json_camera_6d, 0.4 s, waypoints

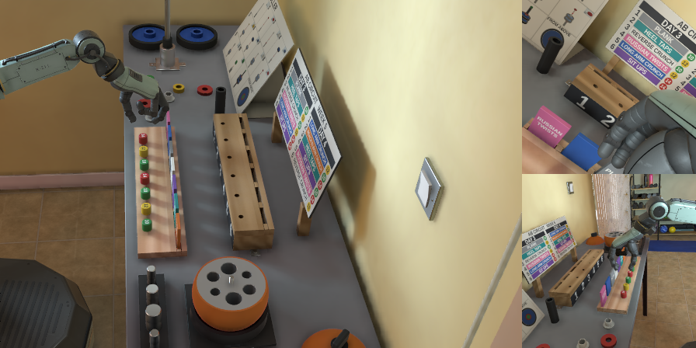R -322 -158 1893, -6 77 64, 99 -5 15, 40, tips 19 27 149, 31 86 150, 8 86 150, -13 48 80. Base. Camera 1254, 8 -77 -63
{"arm": {"position": [-0.322, -0.158, 1.893], "rotation": [-0.152, -0.637, 0.756, 0.987, -0.054, 0.153], "gripper": 0.040, "thumb": [0.019, 0.027, 0.149], "index": [0.031, 0.086, 0.150], "middle": [0.008, 0.086, 0.150], "ring": [-0.013, 0.048, 0.080]}, "base": [0.000, 0.000, 0.000]}

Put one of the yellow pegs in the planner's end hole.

{"arm": {"position": [-0.331, -0.091, 1.930], "rotation": [-0.155, -0.639, 0.753, 0.987, -0.061, 0.151], "gripper": 0.040, "thumb": [0.019, 0.029, 0.148], "index": [0.031, 0.084, 0.150], "middle": [0.008, 0.085, 0.150], "ring": [-0.013, 0.048, 0.080]}, "base": [0.000, 0.000, 0.000]}
